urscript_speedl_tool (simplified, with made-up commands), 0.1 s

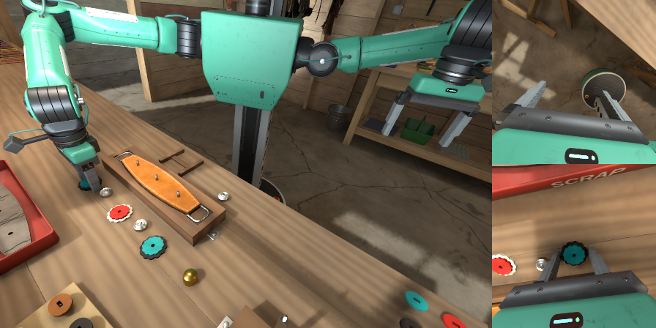R -374 418 438, 0 100 0, -79 0 62, 58. L 397 214 434, 0 100 0, -96 0 27, 110. Base. Camera 430, 5 60 80, 100 -8 0

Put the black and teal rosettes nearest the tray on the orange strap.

right: speedl(in_tool([0.000, 0.000, 0.000, 0.00, 0.00, 0.00]), a=5)
right: rq_move(132)
left: speedl(in_tool([0.000, 0.000, 0.000, 0.00, 0.00, 0.00]), a=5)
left: rq_move(0)
set_base([0.000, 0.000, 0.00])
